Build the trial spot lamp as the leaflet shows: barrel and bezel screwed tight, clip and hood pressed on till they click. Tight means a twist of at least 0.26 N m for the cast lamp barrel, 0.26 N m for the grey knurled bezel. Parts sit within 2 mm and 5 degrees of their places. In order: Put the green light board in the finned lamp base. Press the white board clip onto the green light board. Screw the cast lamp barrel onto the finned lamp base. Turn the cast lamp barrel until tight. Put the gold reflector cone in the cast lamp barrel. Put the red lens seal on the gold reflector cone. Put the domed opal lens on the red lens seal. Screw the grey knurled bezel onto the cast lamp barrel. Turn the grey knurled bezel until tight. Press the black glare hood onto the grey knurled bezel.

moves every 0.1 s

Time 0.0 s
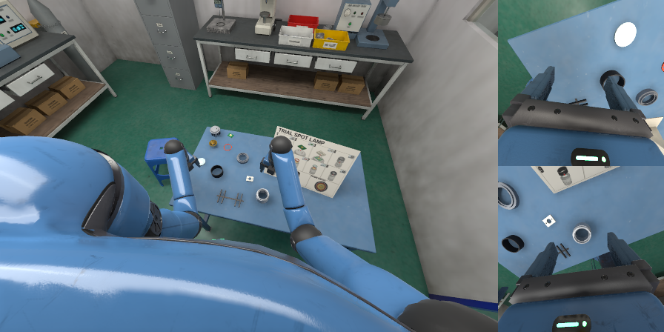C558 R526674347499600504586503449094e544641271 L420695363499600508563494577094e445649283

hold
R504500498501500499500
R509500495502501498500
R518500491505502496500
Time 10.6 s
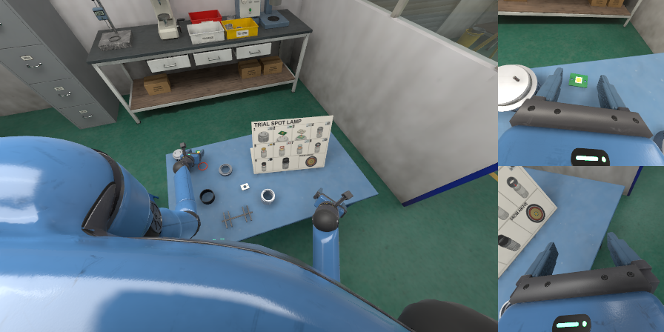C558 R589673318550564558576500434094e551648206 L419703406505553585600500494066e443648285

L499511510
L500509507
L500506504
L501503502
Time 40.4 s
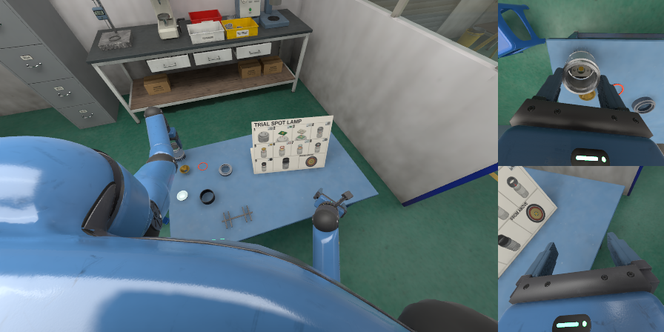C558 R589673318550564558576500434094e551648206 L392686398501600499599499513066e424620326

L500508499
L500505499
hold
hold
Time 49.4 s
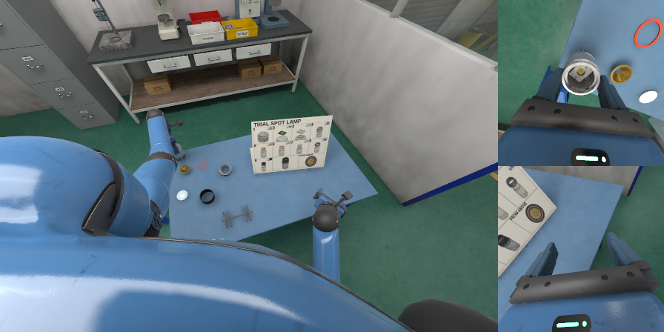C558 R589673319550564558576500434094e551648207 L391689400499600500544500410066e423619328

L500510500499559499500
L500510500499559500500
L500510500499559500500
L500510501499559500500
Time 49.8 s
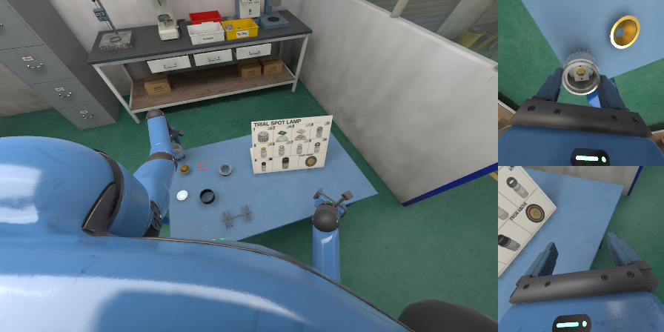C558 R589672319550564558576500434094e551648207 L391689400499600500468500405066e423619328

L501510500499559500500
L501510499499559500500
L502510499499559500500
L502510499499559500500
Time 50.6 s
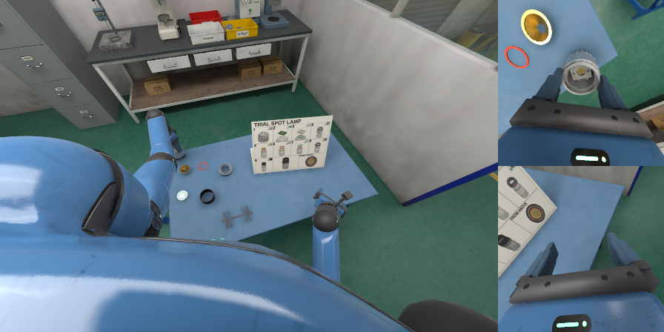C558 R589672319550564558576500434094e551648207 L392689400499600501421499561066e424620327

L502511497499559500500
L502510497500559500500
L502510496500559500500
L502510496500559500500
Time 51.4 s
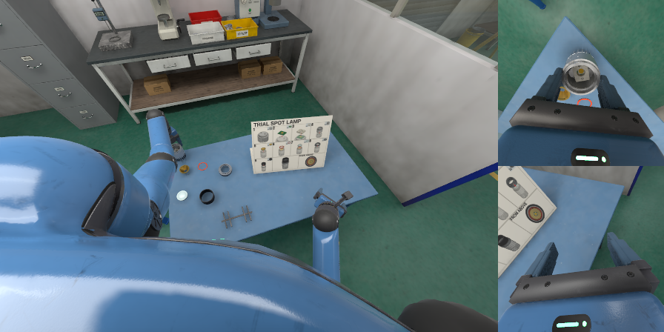C558 R589673318550564558576500434094e551648206 L392689399500600500568500574066e423620327

L499498499500507499510
hold
hold
hold
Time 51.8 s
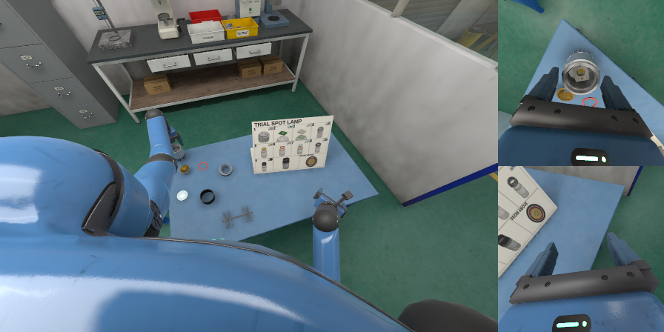C558 R589672318550564558575500434094e552648206 L392689398501600500572499569078e424620326

hold
hold
hold
hold
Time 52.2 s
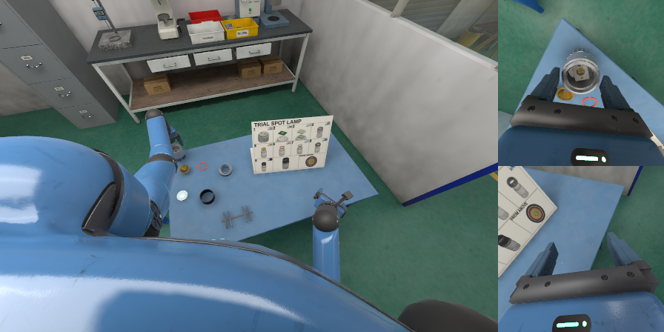C558 R589672318550564558576500434094e551648206 L392689398501600500572499569076e424620326

hold
hold
hold
hold
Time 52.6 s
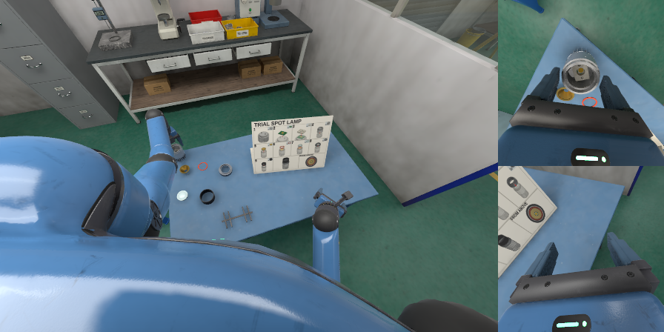C558 R589672318550564558576500434094e551648206 L392689399501600500572499569076e424620326

L500500500500475500500
L500500500500451500500
L500500500500443500500
L500500501500442501500
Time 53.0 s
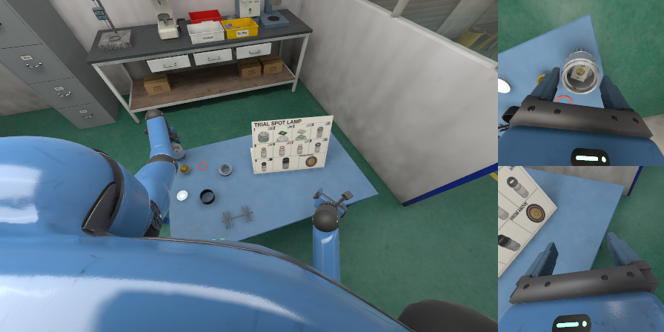C558 R589672318550564558576500434094e551648206 L392689399501600501510499599076e424621325

L500500501500441501500
L501499500500442500500
L500499500500442499500
L500500500500442500500
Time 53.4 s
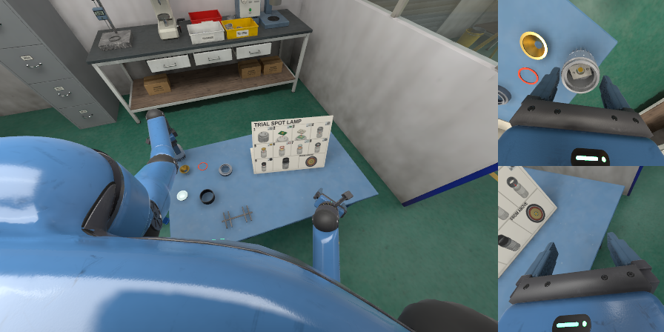C558 R589672318550564558576500434094e551648206 L392689399500600501428499570076e424621325

L499500500500442500500
L500500500500442500500
L500500500500442500500
L500500500500442500500
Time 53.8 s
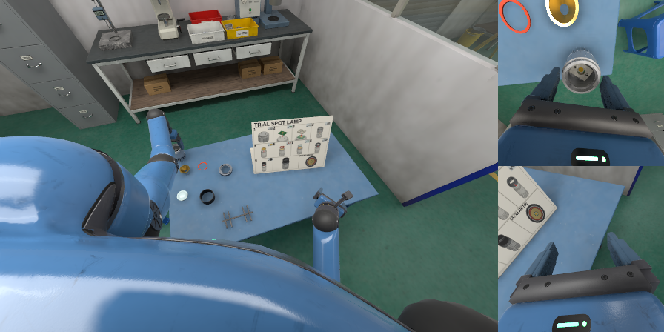C558 R589672318550564558576500434094e551648206 L392689399499600500401499488076e425621326

L499499500500442500500
L499499500500442500500
L499500499500441500500
L500500499500442500500
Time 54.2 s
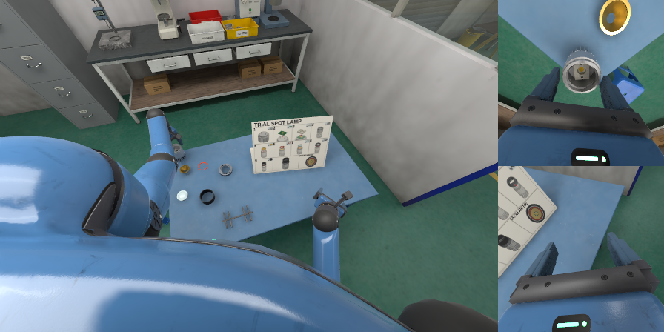C558 R589672318550564558576500434094e551648206 L392689399499600499448499415076e424620326

L500500499500442500500
L500500499500442500500
L500500499500442500500
L500499499500442500500
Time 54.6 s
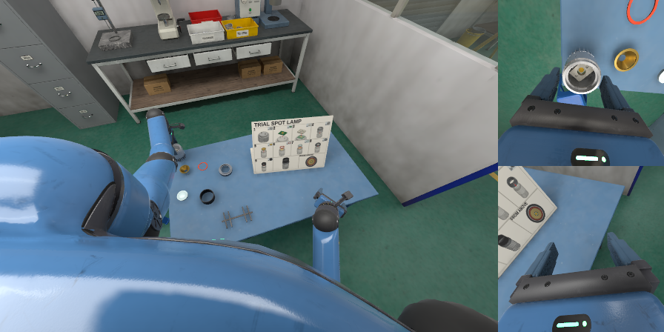C558 R589672318550564558576500434094e551648206 L392689399500600499533499406076e424619327

L500499500500442500500
L500500500501441500500
L501500500500441500500
L501500499500446500460
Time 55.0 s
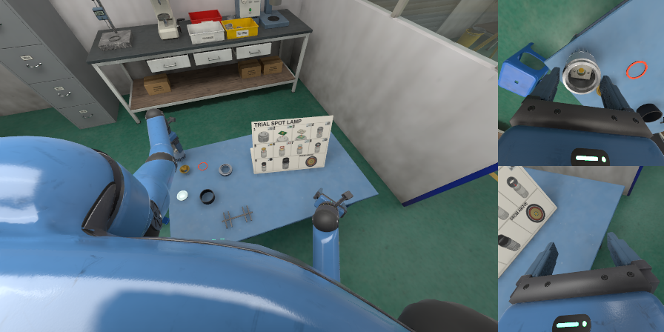C558 R589672318550564558576500434094e551648206 L392689399501600499594499467076e424620326

L500499500500467501460
L500500499500489500460
hold
L500500500500500500460
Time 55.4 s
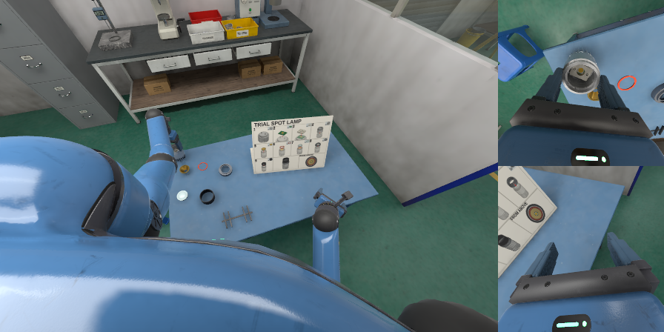C558 R589673318550564558576500434094e551648206 L392689398501600500599499486066e424620326

L500500500500500500490
L500500500500500500490
L500500500500500500490
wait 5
L500507500500504500500
L500512500500512500500
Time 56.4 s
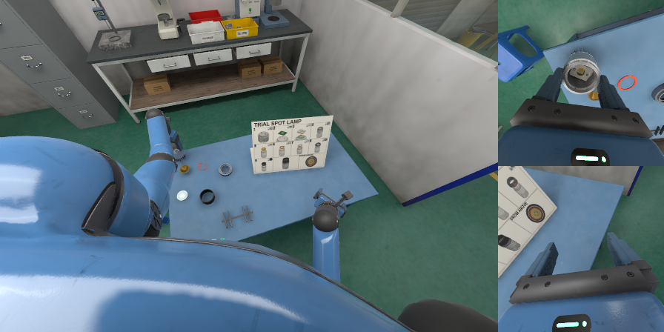C558 R589672318550564558576500434094e551648206 L392689399500600500599500483066e424619327

L500512499500530500500
L500511499499549500500
L499511500499557499500
L499511500499559500500
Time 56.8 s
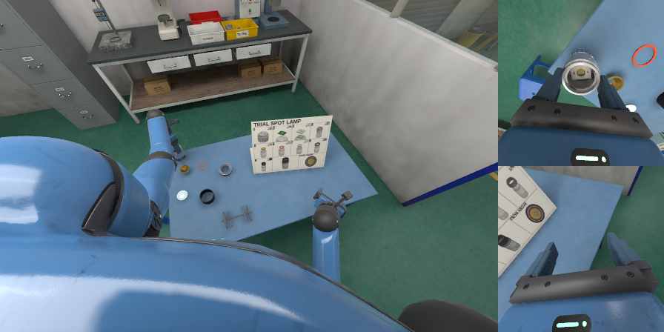C558 R589673319550564558576500434094e551648207 L391689400500600500569500428066e423619328

L499511500499559500500
L499511500499559500500
L499511501499559500500
L499511501499559500500
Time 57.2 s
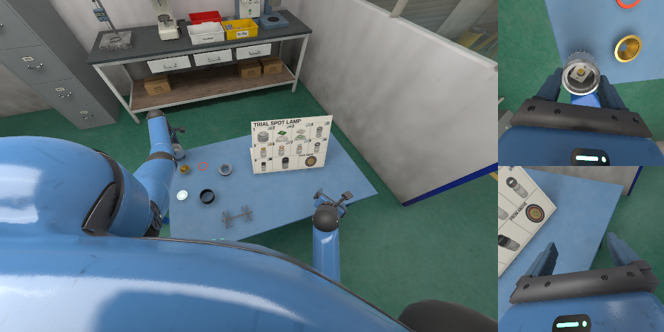C558 R589673319550564558576500434094e551648207 L391689400499600500487500401066e423619328

L499512501499559499500
L500514500499559499500
L501516500499559500500
L501517500499559500500
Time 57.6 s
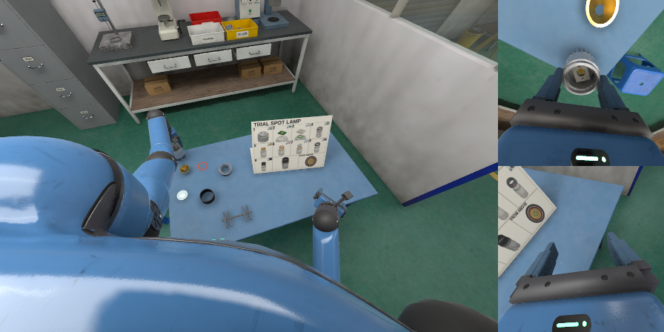C558 R589672319550564558575501434094e550648208 L391689401499600501414499448066e423619329

L501519500499559500500
L501520500499559500500
L501522500499559500500
L502523500498559501500
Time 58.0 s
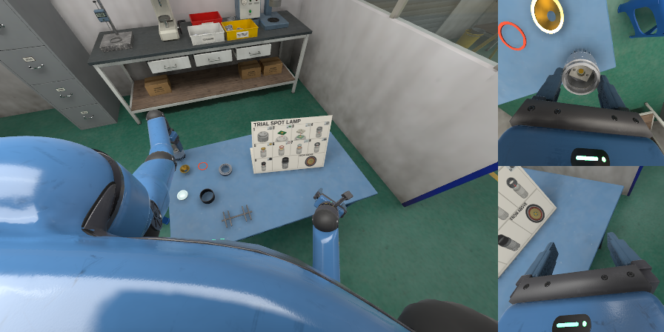C558 R589672319550564558576501434094e550648208 L391690401500600502403499524066e422619329

L502523499499560501500
L502523499499559501500
L502523499499553501500
L502523499500548501500
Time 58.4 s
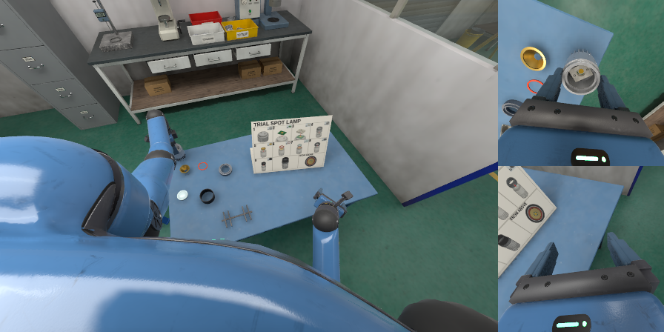C558 R589673319550564558576501434094e550648208 L391690401500600501465499594066e422618330

L503523499500541500500
L503523499500535499500
L503523499500530499500
L503523498500526499500
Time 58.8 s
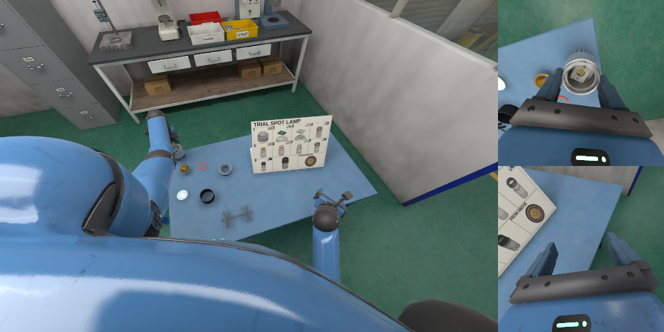C558 R589672319550564558576501434094e550648208 L391690401499600500519500598066e422618330

L503523498500523499500
L503523498500520498500
L503523498500517498500
L503523498500514498500
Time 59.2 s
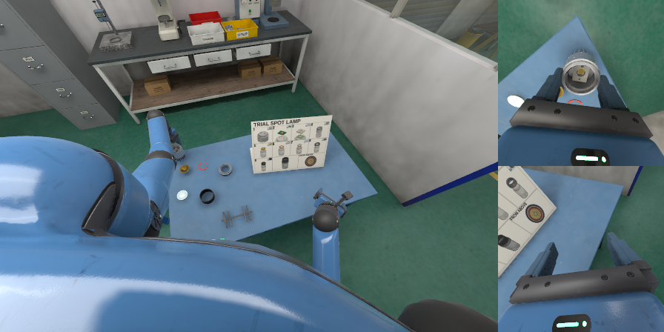C558 R589672319550564558576501434094e550648208 L391690401499600501547500588066e422618329

L503523498499509498500
hold
hold
L502525498499505498500
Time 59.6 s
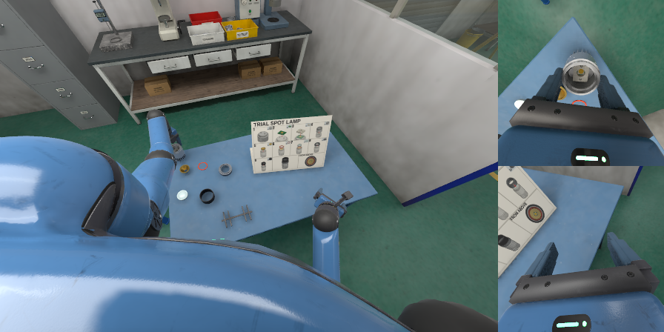C558 R589672319550564558576501434094e550648208 L391690401499600501553500585066e422618330

L502528498499510498500
L502528498500511498500
L502528498499511498500
hold
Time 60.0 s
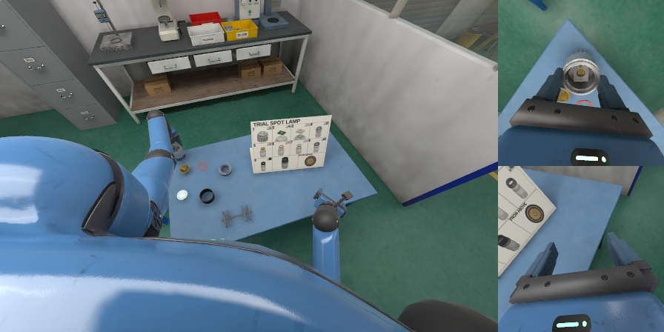C557 R589672319550564558576501434094e550648209 L390690402499600501564500576066e422617331

hold
L502528498499502498500
hold
L502527498
L502519498
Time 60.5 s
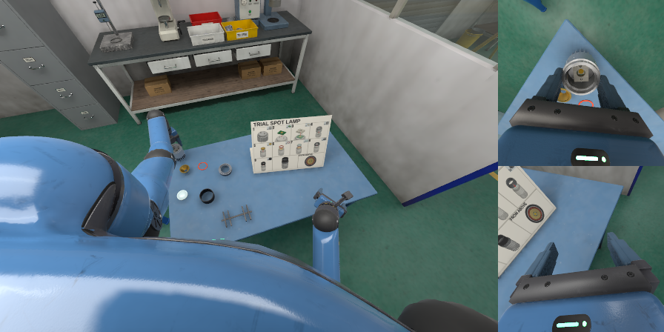C557 R589672319550564558575501434094e550648208 L390690401499600501566500575066e422617331

L502511498
L502504498
L502499498500501499514
L502498498500501499511
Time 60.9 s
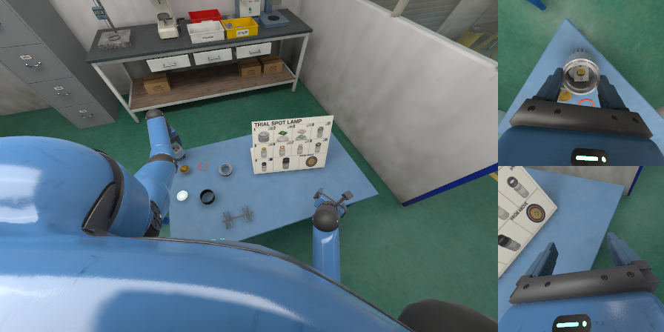C558 R589672318550564558575500434094e552648205 L392689398500600500566500575066e424620325

hold
hold
hold
hold
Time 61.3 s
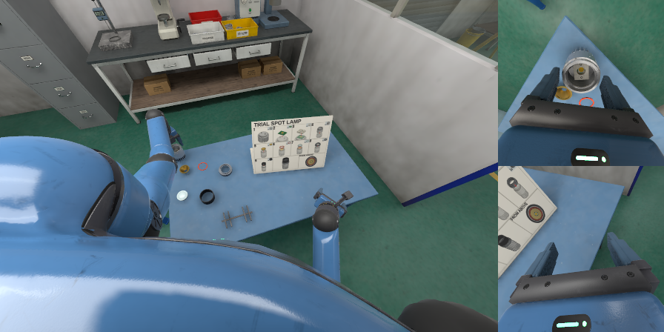C558 R589672318550564558576500434094e551648206 L392689399501600500567499574077e424620326

hold
hold
hold
hold
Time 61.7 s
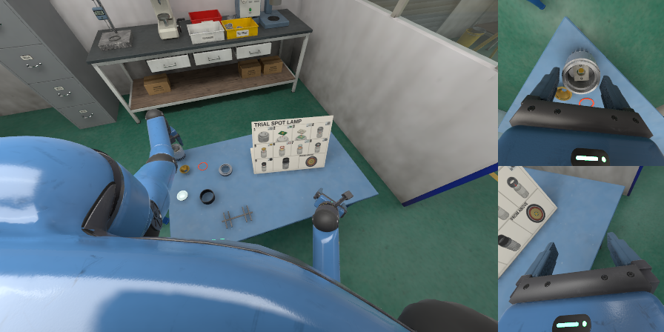C558 R589672318550564558576500434094e551648206 L392689398501600500567499574077e424620326

L500496500
L501493499501500501506
L503489495504501504500
L506486489508501507500
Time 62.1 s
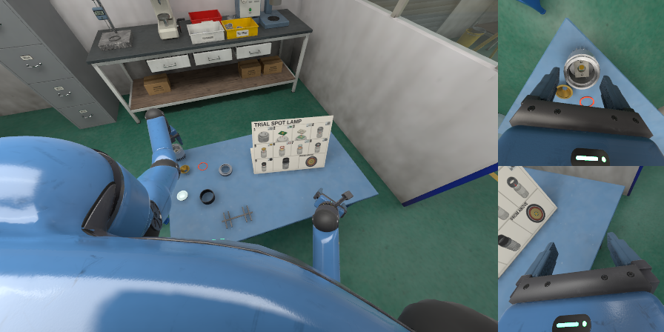C558 R589672318550564558575500434094e552648206 L393685397497600505567499574080e426624322

L510490482511502510500
L514498476514502513500
L516502473515503515500
L516506472516503516500
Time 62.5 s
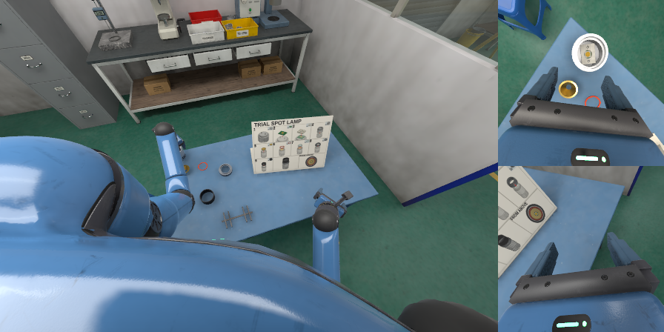C558 R589672318550564558575500434094e551648206 L398684388480595523570497571083e437642301

L517516469519503519500
L517522467521503522500
L514522473519503520500
L510520481515503516500
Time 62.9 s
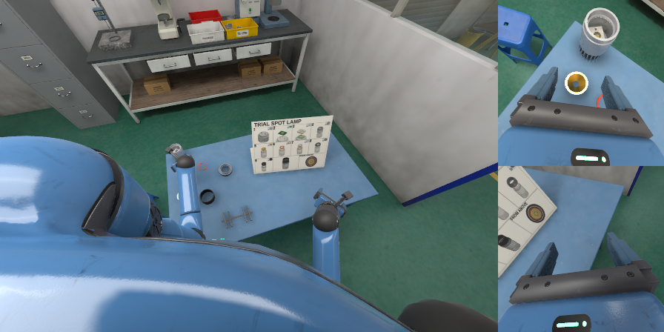C558 R589672318550564558575500434094e551648206 L405691376456575549574499567083e450651269

L506516489510502511500
L503511494506501506500
L501506498
hold
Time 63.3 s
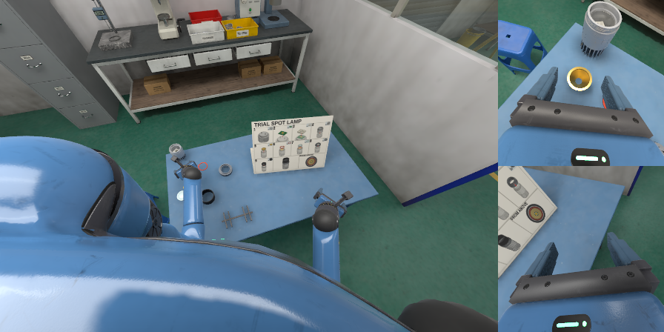C558 R589672318550564558576500434094e551648206 L407696372450565557575500566083e452651260

L500500500
hold
hold
hold
hold
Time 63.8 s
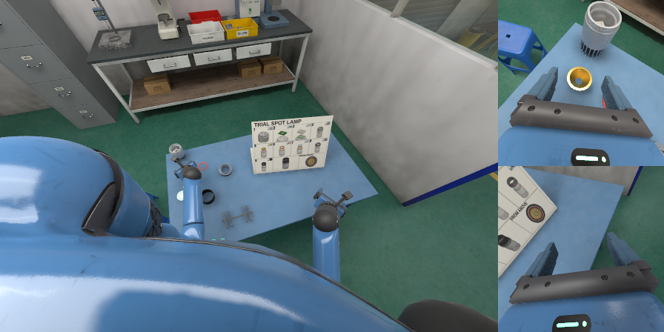C558 R589672318550564558576500434094e551648206 L407696372450565557575500566083e452651260

L498503502
L496506504501500500487
L495509506
L494510507
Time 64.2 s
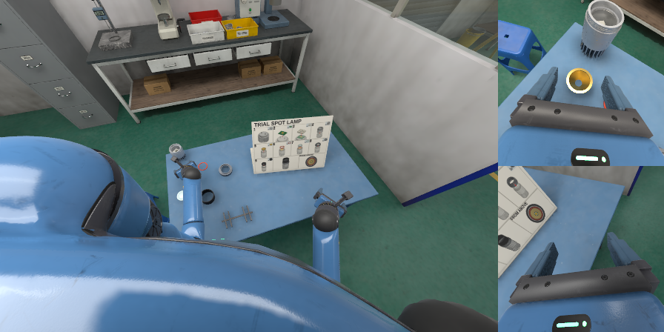C558 R589672318550564558576500434094e551648206 L406699374450564558575499566081e452651262

L495509506
L497507504
L498506502
L499503501
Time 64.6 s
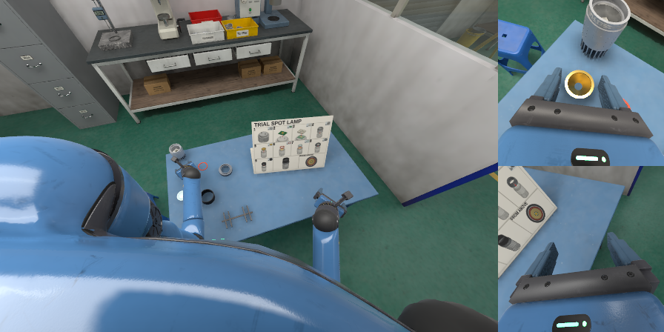C558 R589672318550564558576500434094e551648206 L404702376450564558575499566070e451651265

L499501501
hold
L500500500
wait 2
L500500500500500501460
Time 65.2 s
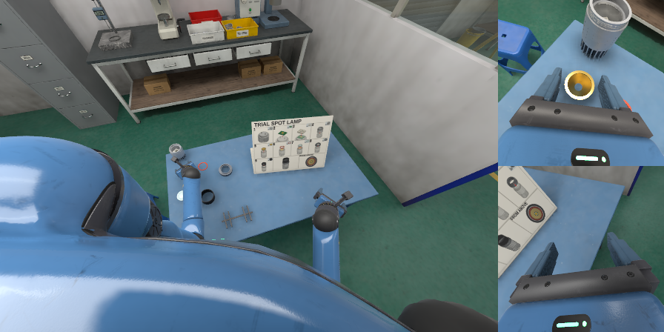C558 R589672318550564558576500434094e551648206 L404703376450564558575499566070e451651265

L500500500500500501460
L500499500500500500460
hold
L500500499500500500460
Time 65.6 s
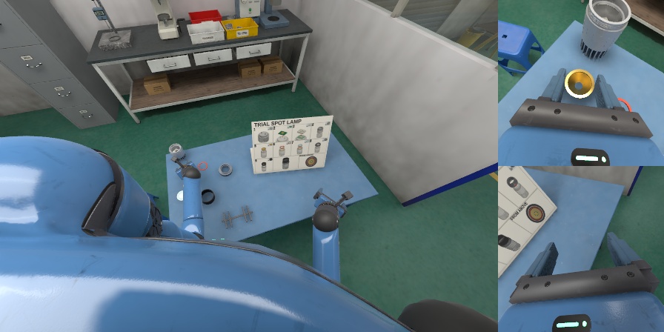C558 R589672318550564558576500434094e551648206 L404703376449564558575500566055e451651265

L500500499500500500490
L500498500500500500490
L500495500500500500490
L500489501
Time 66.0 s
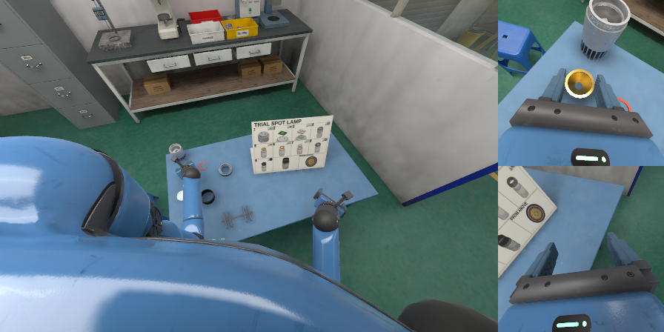C558 R589672318550564558576500434094e551648206 L404702376449564558575500566055e451651265

L500480502500499500500
L499468505500498500500
L498456509500497500500
L498451514499496500500
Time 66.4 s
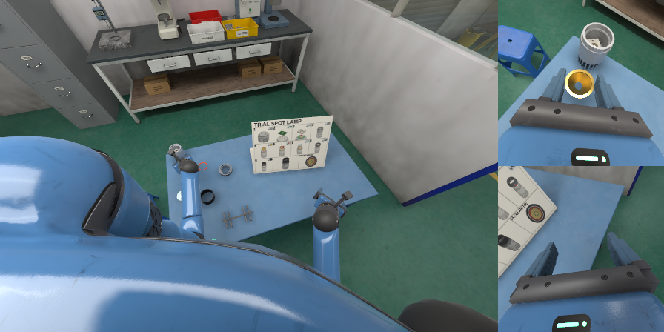C558 R589672318550564558575500434094e551648206 L403688378448564557573500568055e451651267

L497453520499496500500
L496466523500497500500
L495485523500498500500
L495499518500498500500
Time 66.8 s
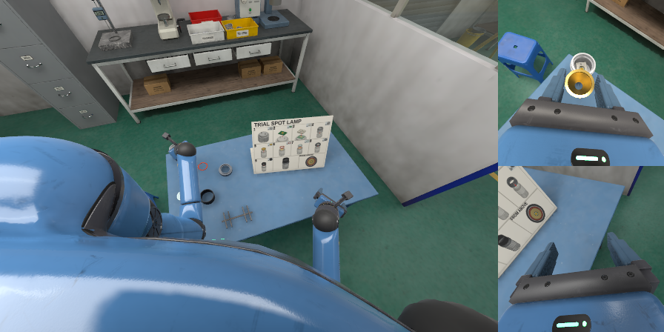C558 R589673318550564558576500434094e551648206 L402674388445565553570500571055e448650279

L496505510
L498505504
hold
hold
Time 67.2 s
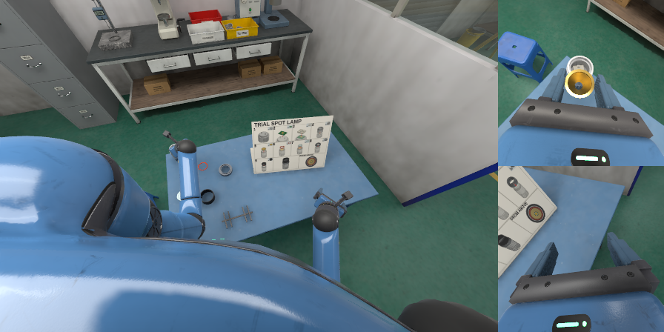C558 R589672318550564558576500434094e551648206 L401675391445565553569500572055e448649282

hold
hold
hold
L496501504
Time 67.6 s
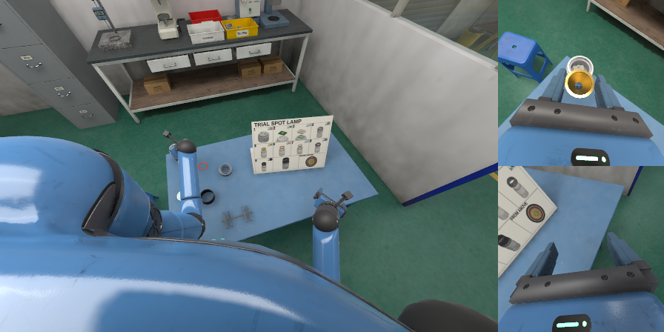C558 R589673318550564558576500434094e551648206 L400675391445565553569500572055e448649282

L492502508
L487502512
L484503515
L483505517
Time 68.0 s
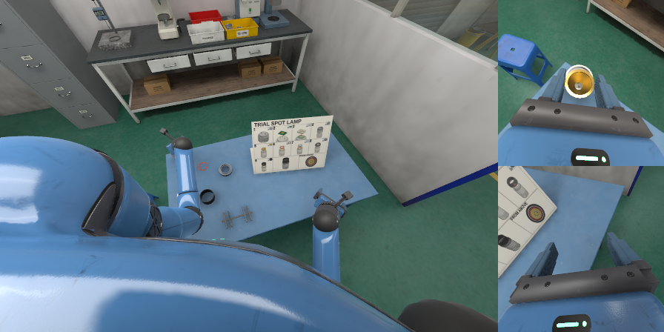C558 R589672318550564558576500434094e551648206 L395677396445564553569500572055e446648287

L485507515501500499500
L491507508
L497506503
L500507500
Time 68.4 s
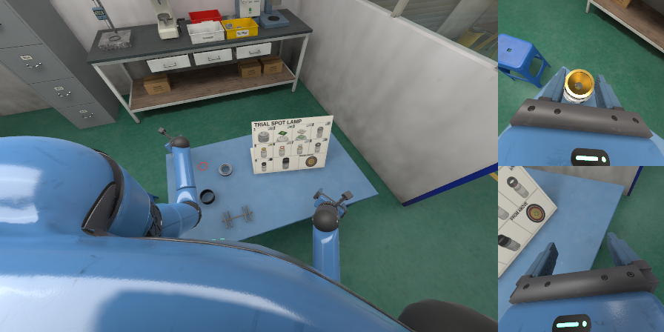C558 R589672318550564558576500434094e551648206 L391680400445565553569499572055e444646291

L500508499
L500509499
L500507500
L500504500
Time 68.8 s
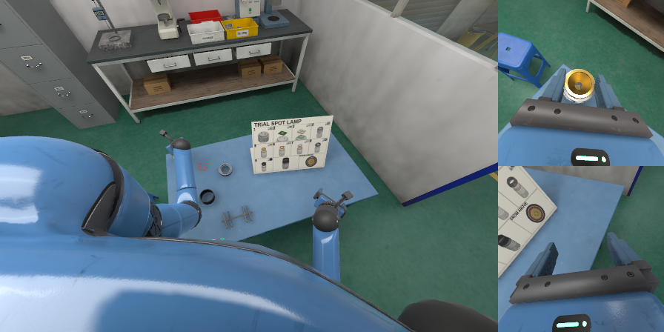C558 R589673318550564558576500434094e551648206 L391684400445564553569499572055e444646291

L500503500
hold
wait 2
L501499500500500500515
L500500500500500500512
